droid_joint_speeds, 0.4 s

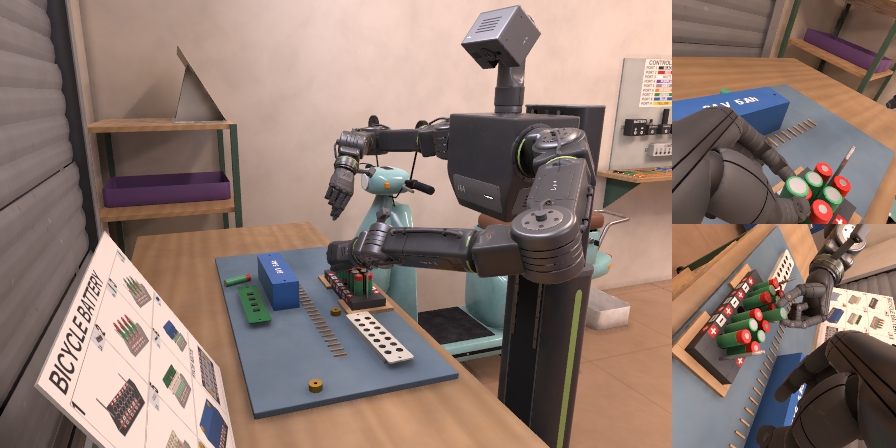R joints 75 72 -76 136 76 -51 -22, 428 -165 162, 42 -8 -91, 17 99 -1, 12, tips 12 22 104, 13 57 106, 6 36 62, -8 34 55, -18 33 50. L joints 64 48 -85 107 117 -25 17, 452 5 104, -43 -74 -52, -87 50 1, 7, tips 13 -25 104, 13 -51 105, 6 -38 53, -9 -36 47, -18 -35 43. Torso joints 716. Base. Camera 791 997 461, -29 -92 -26, -95 30 -1

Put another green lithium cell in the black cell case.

[0.00, 0.00, 0.00, 0.00, 0.00, 0.00, 0.00, 0.85, 0.000, 0.000, 0.000, 0.000, 0.000, 0.000, 0.000, 0.000, 0.000, 0.000, 0.000, 0.000, 0.000, 0.000, 0.000, -0.08, -0.02, 0.03, -0.05, 0.02, 0.00, -0.09, 0.89, -0.003, 0.022, 0.005, -0.003, -0.021, 0.005, 0.000, 0.000, 0.000, 0.001, -0.001, -0.003, 0.000, 0.000, 0.000, 0.000, 0.000, 0.000, 0.000]
